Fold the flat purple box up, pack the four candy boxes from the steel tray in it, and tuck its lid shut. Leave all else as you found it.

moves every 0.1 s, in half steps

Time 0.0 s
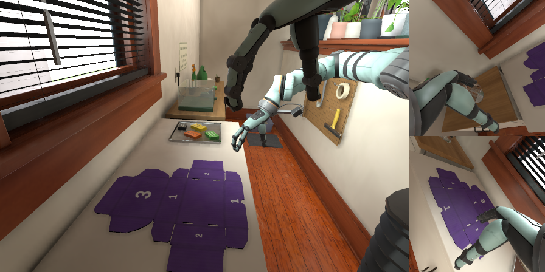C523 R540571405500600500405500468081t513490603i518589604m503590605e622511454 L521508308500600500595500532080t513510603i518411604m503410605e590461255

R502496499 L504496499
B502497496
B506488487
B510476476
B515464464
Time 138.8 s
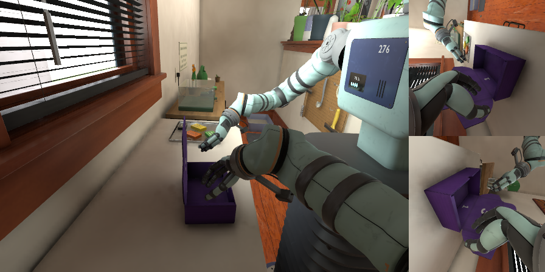C523 R503574414425566505487492401025t512520605i518558605m503558605e587549487 L506570349440580498503500400036t512485604i518436605m504436605e562531262

R505486572485528479500 L517450432501500462500t500506500i500494500m500494500
R506492574487526479500 L516454435502498466500t500509500i500492500m500492500
R504494574488526481500 L509470460502498479500t500508500
R504496574488526481500 L502488485500500492500
R506496574487528479500
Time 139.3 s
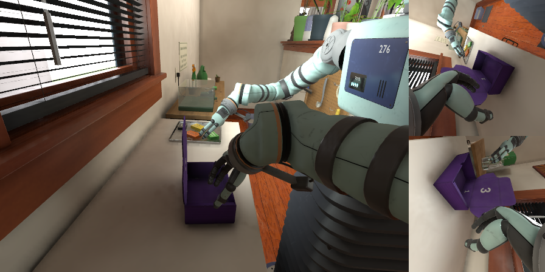C523 R505573435442581513460486409025t512520605i518558605m503558605e594542496 L509563338457590498504499400053t512494604i518428605m503428605e563511254

R506496574487528479500t500498500i500502500m500502500
R508496573488526481500t500493500i500508500m500508500
R510496574488526481500t500487500i500513500m500513500e523472522
R510496574487526479500t500485500i500515500m500515500
R510498574487528479500
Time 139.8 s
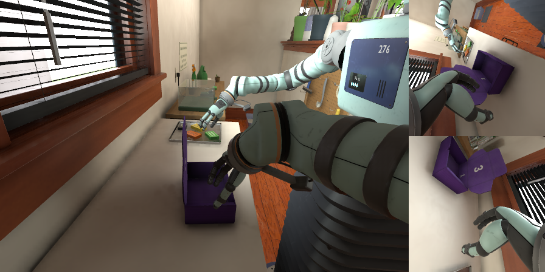C523 R507573455463592514436486425051t512508605i518572606m503572606e600533503 L509563338457590498504499400054t512494604i518427605m503428605e563510254

R510498574488528481500
R510498574488526481500
R510498574485526479500
R510498574487526479500
R510498574487526479500
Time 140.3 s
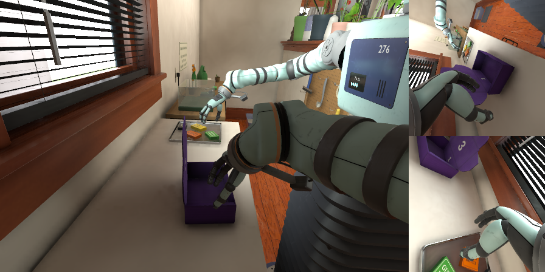C523 R510573474482598509419491443059t512504605i518575606m503575605e604522509 L509563338458590498504499400054t512494604i518427605m503428605e563510254

R513498576487526479500
R513498576488528481500
R509498570488526483500
R507498542494514487500
R504496513499504496500
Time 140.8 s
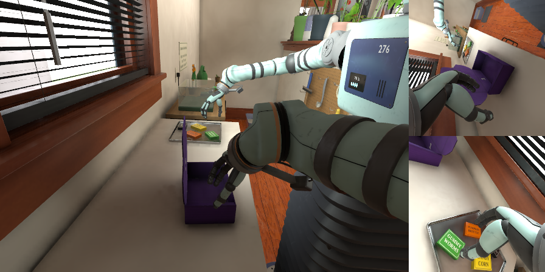C523 R513573492501600500407500462059t512504605i518575606m503575605e605516511 L509563338458590498504499400054t512494604i518427605m503428605e563510254

R502496499
hold
hold
hold
L504496499
hold
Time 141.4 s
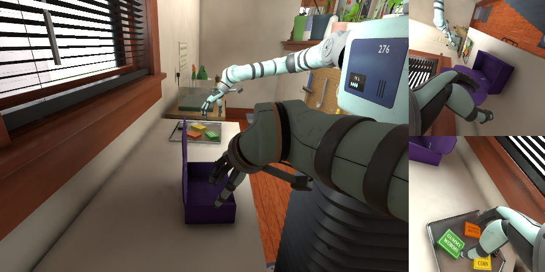C523 R513573492500600500407500462059t512504605i518575606m503575605e605515511 L509563338458591498504499400054t512494604i518427605m503428605e563510254

hold
hold
R502532501500502500500t500502500m500499500
R502566501t501506500i500497500m500498500
R502576501500502500500t500501500i499500500m500499500 L502498499
R502574501t500505500i500497500m500498500e498556480
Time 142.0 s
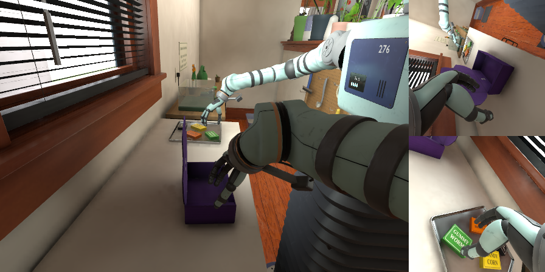C523 R513585492500600500407500464054t513507605i518573606m503574605e604523508 L509563338458591498504499400054t512494604i518427605m503428605e563510254

R502560501t500498500i500499500m500499500e496548480
R502542499
R503528497i500501500
R501518498t500499500
R502506499
